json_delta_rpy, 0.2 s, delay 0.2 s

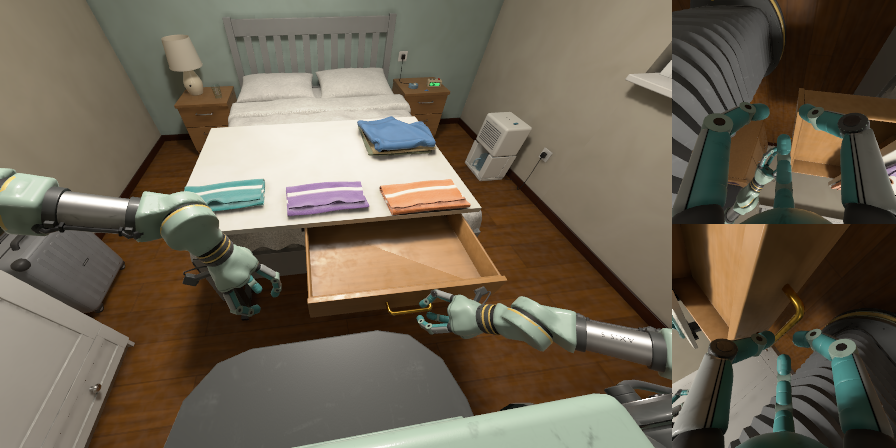R 332 -286 784, 46 47 -75, -85 -1 -52, 26, tips 0 -21 147, 18 10 146, -19 11 147. L 375 116 915, -13 -31 -94, 83 48 -27, 40, tips 0 28 147, 24 -14 147, -24 -14 147. Base. Head -8 48. Camera 103 -12 1434, 66 -9 -74, -14 -99 0

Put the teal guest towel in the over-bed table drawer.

{"right": {"position": {"x": 6.7, "y": 4.6, "z": 20.2}, "rotation": {"roll": 0.9, "pitch": 5.3, "yaw": -2.4}, "grip": 0.42, "thumb": {"thumb_x": 0.0, "thumb_y": -4.5, "thumb_z": 0.0}, "index": {"index_x": 4.1, "index_y": 2.3, "index_z": -0.4}, "middle": {"middle_x": -3.5, "middle_y": 2.0, "middle_z": 0.0}}, "left": {"position": {"x": 8.9, "y": 5.3, "z": 1.1}, "rotation": {"roll": -0.5, "pitch": -1.7, "yaw": 0.0}, "grip": 0.42, "thumb": {"thumb_x": 0.0, "thumb_y": 1.0, "thumb_z": 0.0}, "index": {"index_x": 1.0, "index_y": -0.5, "index_z": 0.0}, "middle": {"middle_x": -1.0, "middle_y": -0.5, "middle_z": 0.0}}}
